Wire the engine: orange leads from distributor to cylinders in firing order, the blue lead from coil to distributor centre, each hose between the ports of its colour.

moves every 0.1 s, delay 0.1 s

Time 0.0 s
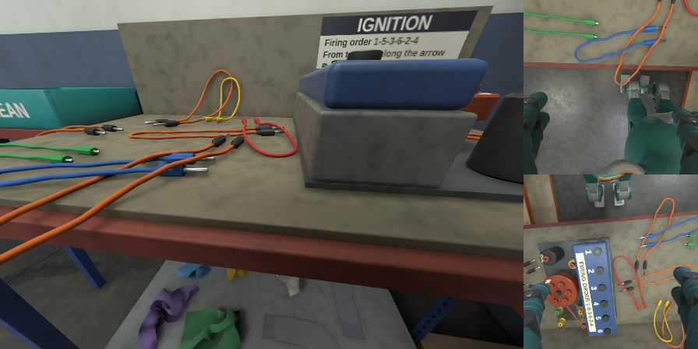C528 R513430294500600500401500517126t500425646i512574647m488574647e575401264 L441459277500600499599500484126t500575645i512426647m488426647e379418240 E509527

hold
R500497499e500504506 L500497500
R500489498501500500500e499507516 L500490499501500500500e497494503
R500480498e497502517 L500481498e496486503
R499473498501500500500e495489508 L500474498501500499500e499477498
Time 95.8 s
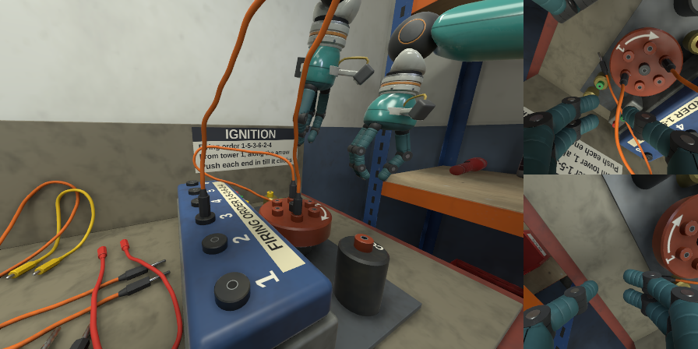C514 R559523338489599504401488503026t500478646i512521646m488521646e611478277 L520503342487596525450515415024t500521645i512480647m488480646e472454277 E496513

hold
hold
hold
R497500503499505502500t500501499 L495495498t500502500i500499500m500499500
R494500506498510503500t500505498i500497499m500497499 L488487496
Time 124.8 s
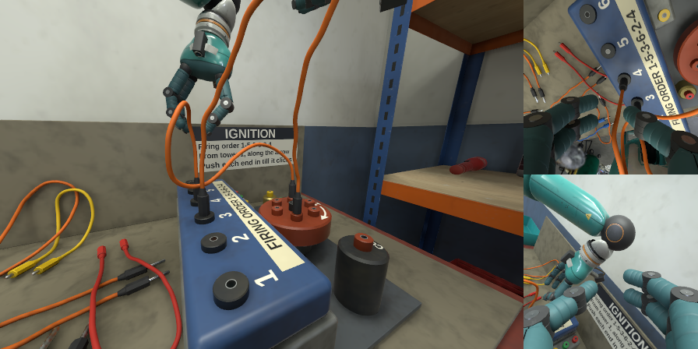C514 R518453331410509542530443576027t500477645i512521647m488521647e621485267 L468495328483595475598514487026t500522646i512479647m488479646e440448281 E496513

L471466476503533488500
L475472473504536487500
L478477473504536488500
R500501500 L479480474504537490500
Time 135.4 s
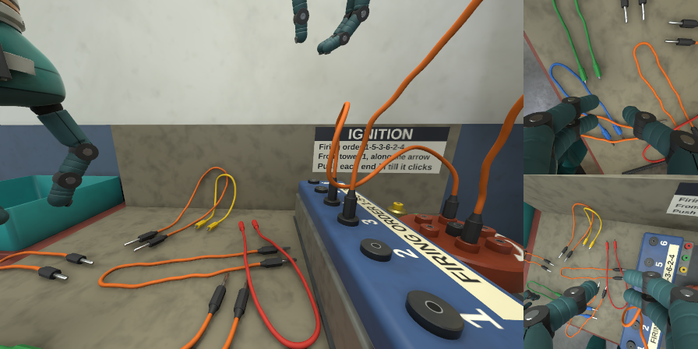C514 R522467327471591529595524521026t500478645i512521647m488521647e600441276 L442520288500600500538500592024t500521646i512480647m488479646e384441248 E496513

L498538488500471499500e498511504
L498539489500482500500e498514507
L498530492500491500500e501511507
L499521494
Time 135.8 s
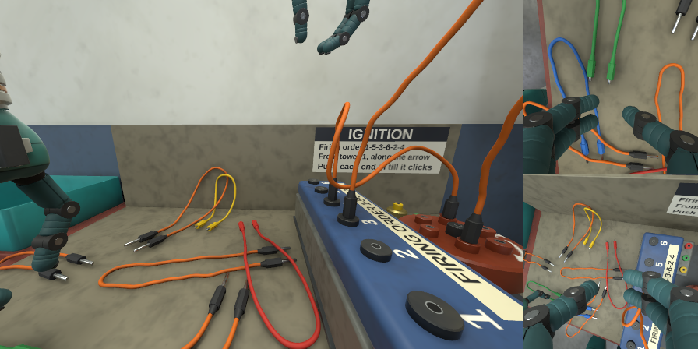C514 R522467327471591529595524521026t500478645i512521647m488521647e600441276 L441536283500600500502500600024t500521646i512480647m488479646e383446249 E496513

L500509498
hold
hold
hold
L497506501500501500500t500498499i500502499
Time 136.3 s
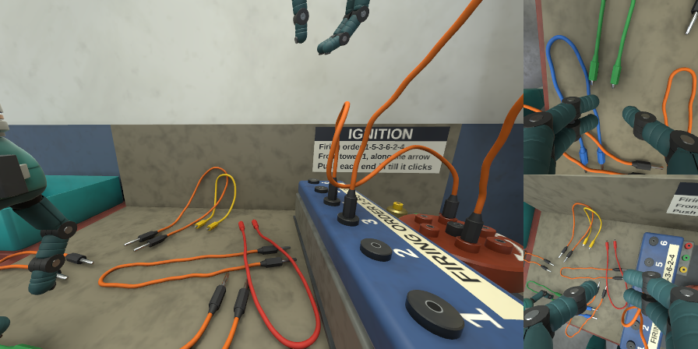C514 R522467327471591529595524521026t500478645i512521647m488521647e600441276 L441540282500600500500500600024t500521646i512480647m488479646e383448251 E496513

L493513502500502500500t500494498i500505498m500503499
R500500500 L489522503499503499500t500498499i500502499m500501500
L487528504499503499500t500496499i500503499m500503499
L491528503500503500500t500493498i500505499m500505499
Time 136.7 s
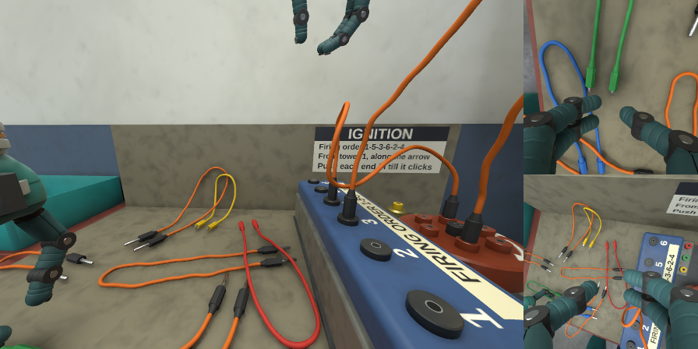C514 R522467327471591529595524521026t500478645i512521647m488521647e600441276 L438545283500600500503500600018t500518644i512483646m488481646e381451251 E496513

L497524501t500492497i500506498m500507498
L500519500t500504501i500498501m500499501
L500515500t500507503
L500511502m500496502e503503505
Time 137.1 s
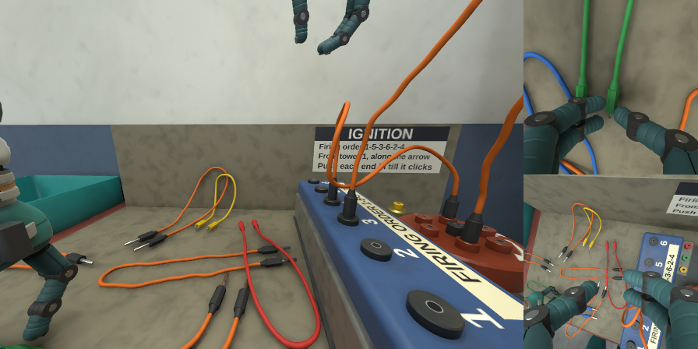C514 R522467327471591529595524521026t500478645i512521647m488521647e600441276 L435556284500600499506501600009t500512642i512487644m488485645e382457253 E496513

L500507504
L500502504
hold
Lt500502500
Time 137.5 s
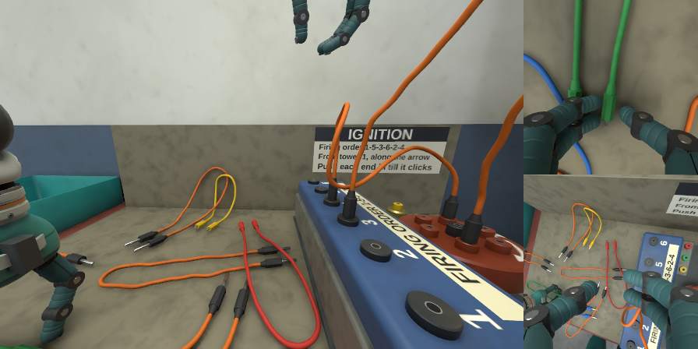C514 R522467327471591529595524521026t500478645i512521647m488521647e600441276 L435559285500600500506500600019t500518645i512482646m488481647e383458255 E496513

Lt500503501i500499501
Lt500497501i500503501m500504500
L500502500i500504500m500505500
L500502499t500495500i500505500m500505500
L500502498t500494500i500506500m500505500
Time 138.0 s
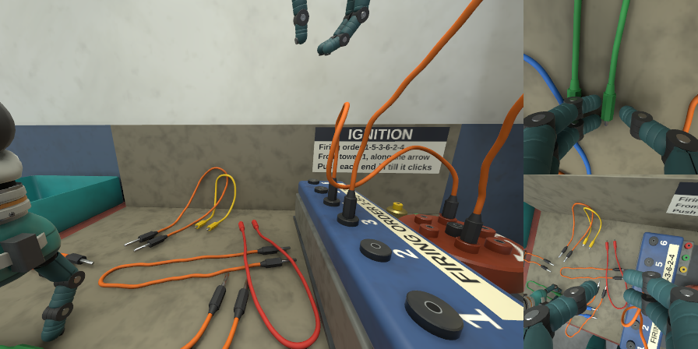C514 R522467327471591529595524521026t500478645i512521647m488521647e600441276 L435559285500600500506500600017t500517646i512483647m488484647e383458255 E496513

Lt500494500i500505500m500505500
Lt500494500i500505500m500505500
Lt500497498i500502499m500502499
Lt500493497i500504498m500504498
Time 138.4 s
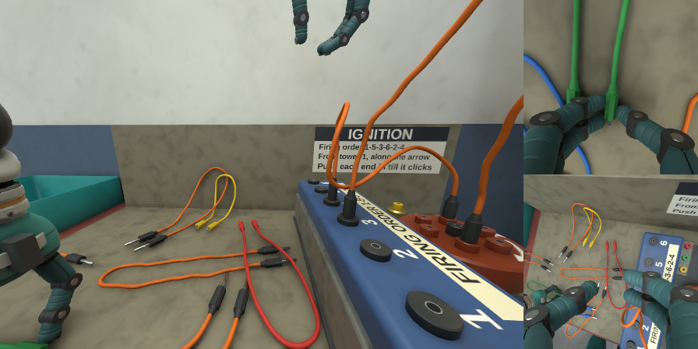C514 R522467327471591529595524521026t500478645i512521647m488521647e600441276 L435559285500600500506500600009t500514647i512487647m488487647e383458255 E496513

Lt500489495i500507497m500507497
Lt500488495i500508497m500508497
Lt500488495
Li500508497m500508497
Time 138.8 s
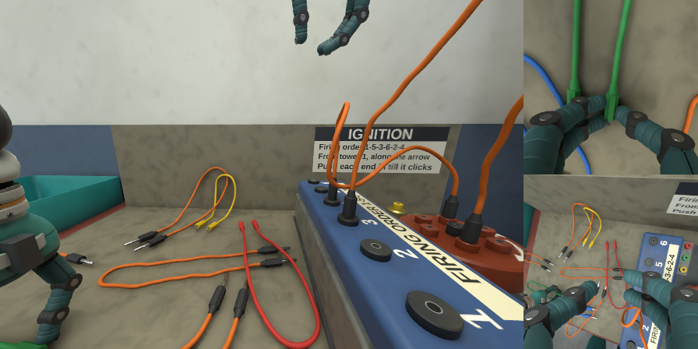C514 R522467327471591529595524521026t500478645i512521647m488521647e600441276 L435559285500600500506500600007t500513645i512488646m488488647e383458255 E496513

hold
R499501500
R493504502 L500498499
R484508504499500500500 L499493499
R471513506498500500500 L499482500t500491496i500507497m500507497
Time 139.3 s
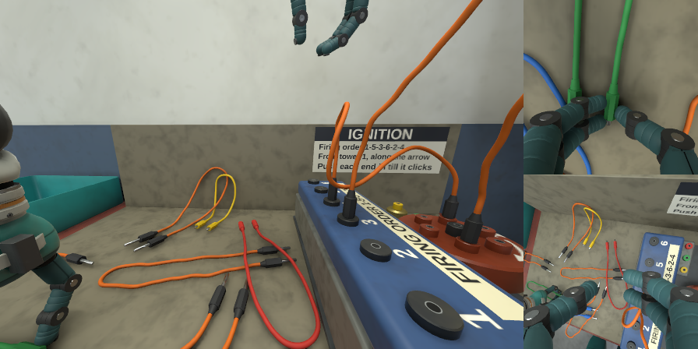C514 R521468327471591529595524521026t500478645i512521647m488521647e599441277 L435559285500600500506500600007t500513645i512488646m488488647e382458255 E496513

R460518508497499499500 L500471501t500492497i500505498m500506498
R451523511496499499500 L502459504
R446526513496499499500 L503451508500499500500e498477487
R443528513497499499500 L507447513501492497500i500506498e500476487
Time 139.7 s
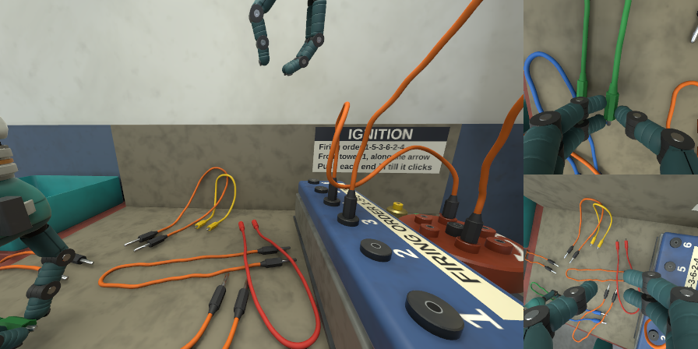C514 R505475331471593524595524521026t500478645i512521647m488521647e585443284 L436547285500600500506500600008t500513646i512488647m488488647e381452251 E496513

R444527512497499500500 L510450518503484493500t500491496i500507497m500507497
R450523510497499500500 L511461519504475489500t500490496m500508497
R459521509497499500500 L512475519504468485500t500489496i500508497m500509497
R470515507 L512484519503465482500
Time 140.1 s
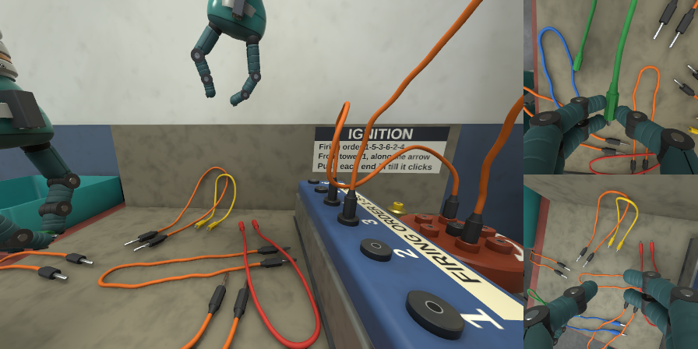C514 R481486336472594518595524521026t500478645i512521647m488521647e562448290 L440526292510599505483497599007t500513645i512488646m488488646e380444245 E496513

R481509505499500500500 L511489518501464480500t500489495
R491504502 L511491517498465479500t500492497i500506498m500506497e493502489
L511492516497466477500e494503490
L511493517495468477500t500493497e493505491
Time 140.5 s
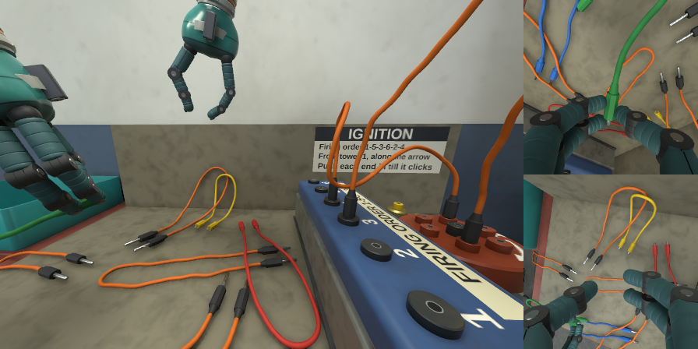C514 R472491338473595516595524521026t500478645i512521647m488521647e551451290 L445520300531593518436506576007t500512646i512488646m488488647e376446239 E496513

L510495516493469476500i500505498e494508494
L510494517492470474500e495505494
L510498515490471473500e496507497
L510497516488473473500t500496498i500503499m500502500e496509499
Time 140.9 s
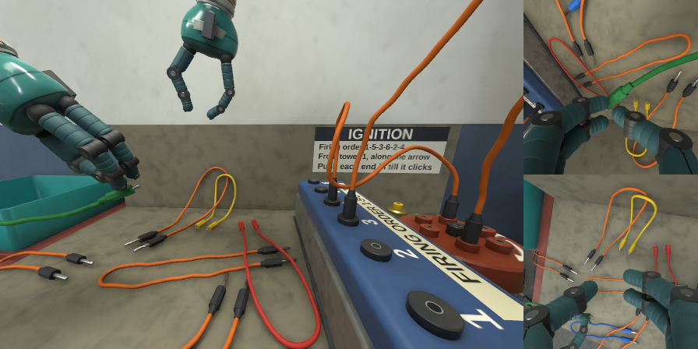C514 R472491338472595516595524521026t500478645i512521647m488521647e551451290 L450517308551580530416539538000t500508644i512491645m488492644e374448237 E496513

L510496516487474472500t500497499i500503499m500502500e496514501
L508498513489480477500t500501503i500500502m500499503e497513502
L503500506494491488500i500500502m500500502
Lt500500503i500501502m500501502
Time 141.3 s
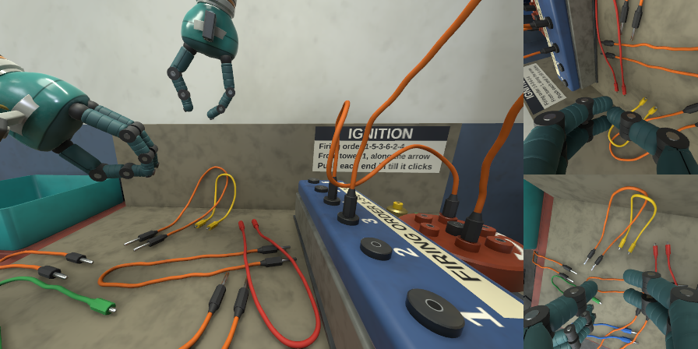C514 R472491338472595516595524521026t500478645i512521647m488521647e551451291 L454516315566564540431572499000t500505643i512494645m488494645e373452237 E496513

L500501500500500500500t500501501i500501501m500501501
Lt500496498i500503499m500503499
Lt500491496i500506497m500507497
Lt500489494i500508496m500509496
